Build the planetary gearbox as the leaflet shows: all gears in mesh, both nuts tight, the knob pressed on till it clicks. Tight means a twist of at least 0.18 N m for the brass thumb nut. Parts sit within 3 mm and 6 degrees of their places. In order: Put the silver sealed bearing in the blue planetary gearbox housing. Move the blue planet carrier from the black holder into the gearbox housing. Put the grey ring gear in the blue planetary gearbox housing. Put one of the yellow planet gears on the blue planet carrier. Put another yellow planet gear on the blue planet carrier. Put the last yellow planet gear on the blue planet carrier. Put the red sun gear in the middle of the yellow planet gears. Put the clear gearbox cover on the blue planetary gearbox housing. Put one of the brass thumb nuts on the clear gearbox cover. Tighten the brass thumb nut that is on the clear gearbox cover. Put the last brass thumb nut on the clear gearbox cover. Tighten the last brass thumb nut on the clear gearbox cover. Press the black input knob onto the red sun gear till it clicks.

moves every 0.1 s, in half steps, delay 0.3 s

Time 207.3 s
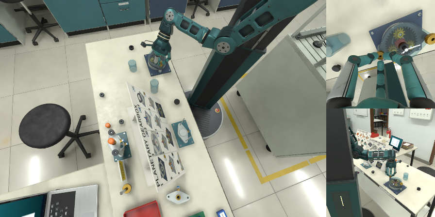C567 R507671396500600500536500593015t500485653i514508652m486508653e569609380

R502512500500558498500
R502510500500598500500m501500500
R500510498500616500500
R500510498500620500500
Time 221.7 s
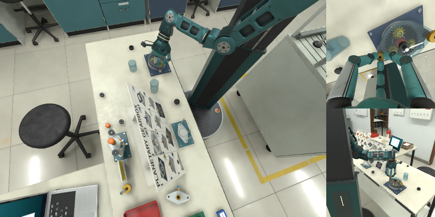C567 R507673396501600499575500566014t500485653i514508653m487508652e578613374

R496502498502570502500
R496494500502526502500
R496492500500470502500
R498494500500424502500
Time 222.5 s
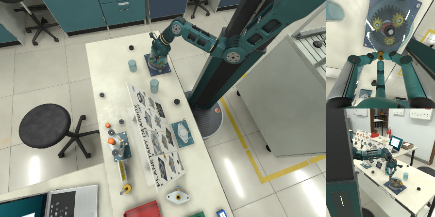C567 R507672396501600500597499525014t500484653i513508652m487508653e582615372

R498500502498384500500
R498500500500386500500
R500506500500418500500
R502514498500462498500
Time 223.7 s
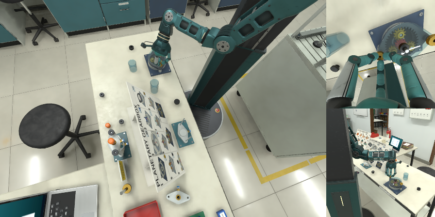C567 R507673396501600500570500572012t500485652i513508652m488507651e577613375

R496510498502588502500
R496510498502546502500
Rt500499501m496503504
Rm495503504
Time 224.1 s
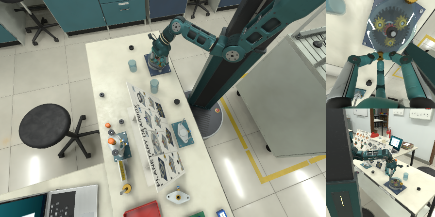C567 R508673396501600499600499501012t500485652i513508652m488507651e584615369

Rm494503504
hold
R496506500m494504504
R496498500
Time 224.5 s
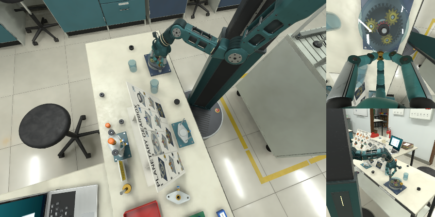C567 R508673396501600499599499490013t500484653i513508652m488507651e585615369

R496494500500480502500t500501500m493504504
R498496498500438502500
R500496500500406502500m500500499
R500498502500390502500m504498497
R500498502500386502500
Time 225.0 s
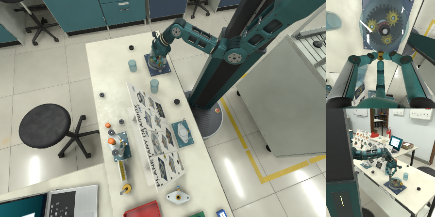C567 R507672396501600499600499501017t500485653i513508652m483510655e584615370

R498500502500384500500
R498500502500384500500
R498500502500384500500
R500502500498402500500
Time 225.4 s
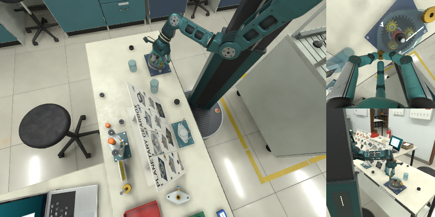C567 R507672396500600500570500571014t500485653i513508652m486508653e575612376

R500510498498444498500
R500516500500498498500
R500512502502558500500
R500510500500598500500
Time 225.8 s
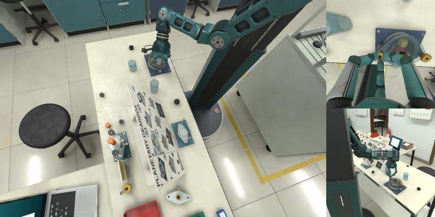C567 R507672396500600499504501600014t500485653i513508652m486508653e565606382

R500510500500616500500i500500501m501500501
R500510500500620500500t500500499
R500510498500620500500
R500510498500618500500
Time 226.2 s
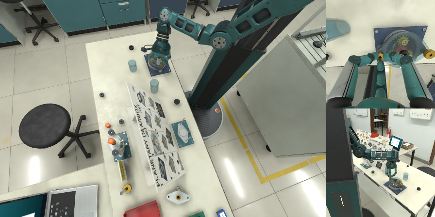C567 R507673396500600500546500589014t500485653i513508652m486508652e573611378

R500510498502614500500
R498508498502600502500
R498498498502562502500i501501500
R498492498500516502500
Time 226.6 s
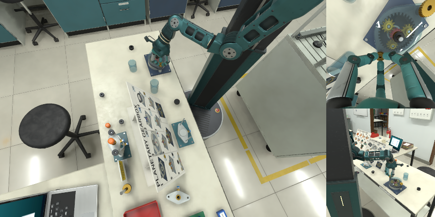C567 R507673396501600499597499526014t500485652i513507652m487508652e583615371

R496492500500460502500
R498496502500418502500
R500498502500394502500
R502498502500386502500i499500500
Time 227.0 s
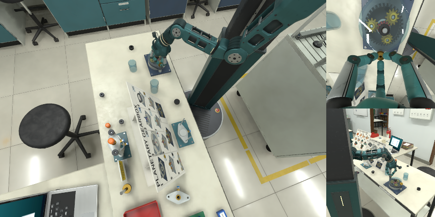C567 R507672396501600499600499495014t500485652i514508652m487508653e584615369

R498498502500384502500
R498500502500384500500
R498500500500384500500
R498500500498388500500
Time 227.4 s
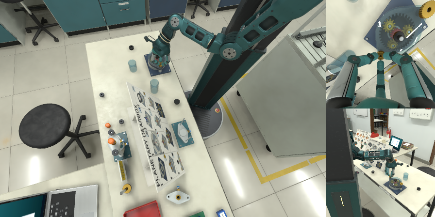C567 R507672396500600500576500565014t500485652i514508652m487508653e576613376

R500506500498426500500
R500514500500474498500
R502514500500536498500
R500514500500586498500
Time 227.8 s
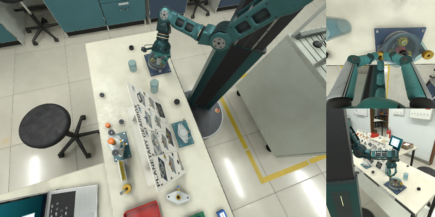C567 R507672396499600500507500600014t500485652i513508652m487508653e565607382

R500512498500612500500m498501501
R500512496500618500500m497502502
R500510494500620500500t500500501
R500510494500620500500m496502503
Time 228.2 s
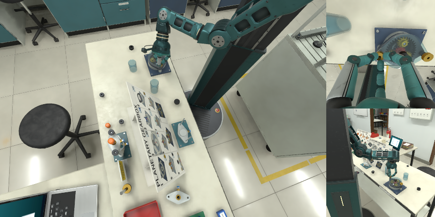C567 R507673397501600500539500592012t500485652i513508652m489506651e572610379

R498510496502616502500m495503504
R500510498502610502500t500497502m494503504
R498510498500578502500
R496510498500536502500t500497501m493504504
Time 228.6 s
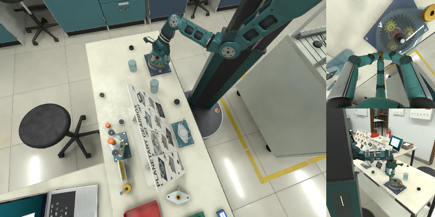C567 R507673396501600499594499534010t500487652i513508652m490506650e582615371

Rt500496501m492505504
Rm492505505
Rt500497501i501501500m490506505
R498504498t500494500i506503500m484509505
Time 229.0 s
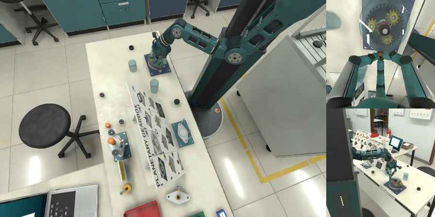C567 R507673396500600499600500490011t500486652i513508652m490506651e585615369

R498494498t500491499i509505500m478512504
R498494498500472500500i508505500m477513504
R498494498500432500500m492505500
R500496500500402502500m504498498
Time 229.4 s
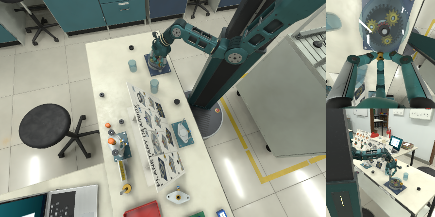C567 R507672396500600499600500490021t500479653i516509652m485509652e585616369

R500498502500390502500m508495497
R500500504500384502500
R498500502500384500500
R498500502498384500500
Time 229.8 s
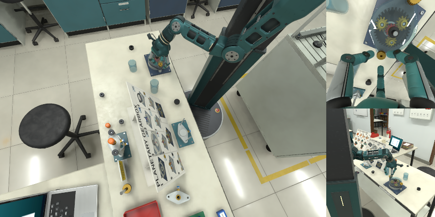C567 R507672396500600500592500540039t500474652i522513652m472516654e580614373

R498498500498384500500
R500502500498408500500
R500512500500452500500
R500520500
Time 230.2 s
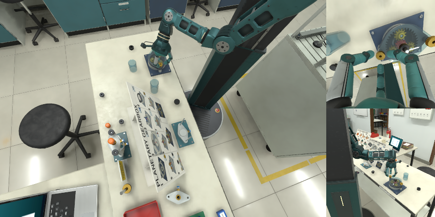C567 R507672396500600500532500595036t500474652i523513652m476514652e568608381

R500518500
R500512500
hold
hold
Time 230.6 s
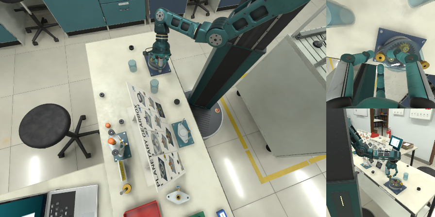C567 R507675396500600499500501600036t500474652i523513652m476514652e564606382

hold
Rt500505500i495497500m504498500
R502500500t500510500i491495500m509495500
Rt500510500i494496500m510494500
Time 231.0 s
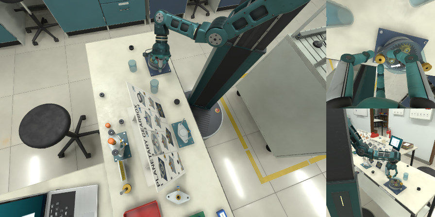C567 R507676396500600500501500600036t500474652i523513652m476514652e564606382

Rt500507497i489494495m510494496
Rt500517490i478487485m522487486
Rt500528482i466480472m534481472
R500498500500522500500t500530481i465480470m535480470
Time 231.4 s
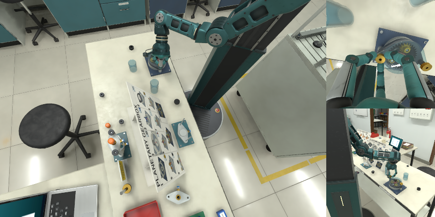C567 R507675396500600500501500600022t500481653i516509653m483510653e564606382

R500498500500562500500i466480471
R500498500500592500500
R500498500500602500500
R500498500500602500500
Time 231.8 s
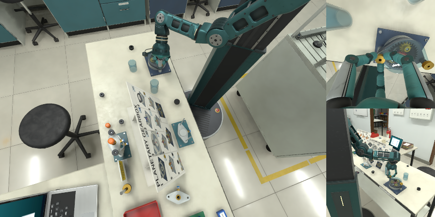C567 R507676396500600500520500598018t500482651i514508651m484509651e567608381

R500498498500602500500
R500498498502604500500
R500498498502604500500
R498498498502582502500
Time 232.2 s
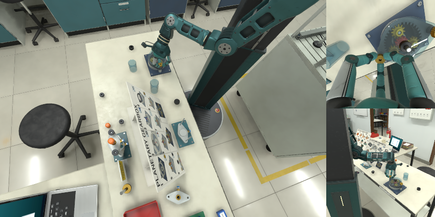C567 R507676396501600499580500560018t500482651i514508651m484509651e578613375

R498498498500542502500
Rt500526482m536479469
hold
hold
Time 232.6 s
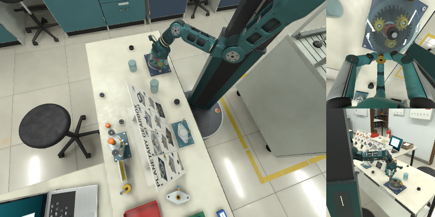C567 R507676396500600499600500510018t500484650i515509651m483510651e584615370

R502498500502524500500
R502498500502542500500
R502496498500534500500t500525484
hold
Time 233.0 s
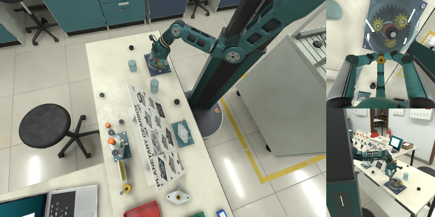C567 R507676396500600499600500504018t500484650i515509651m483510651e584615369

R500498498
hold
hold
Rt500520489i472484480m529483479
